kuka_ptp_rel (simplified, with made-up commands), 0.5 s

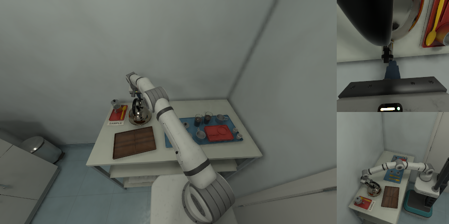R joints -28 64 43 -9 58 -148, 779 350 965, 30 0 -96, 1 100 0, 0. Torso joints 539. Base. Camera 4 145 1571, 69 -4 -72, -6 -100 0

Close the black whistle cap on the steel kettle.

PTP_REL {A1 -0.33, A2 -4.71, A3 1.11, A4 0.24, A5 3.62, A6 -0.30}
GRIP(0.5)
